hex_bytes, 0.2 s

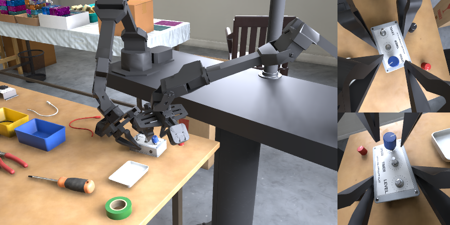R -91 565 973, 65 69 -32, -45 1 -89, 59. L -49 528 939, -20 90 37, 87 -1 50, 40. Camera 586, -1 43 90, 100 2 0

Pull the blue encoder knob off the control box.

8008008008008008002B7800805808800800800CB1
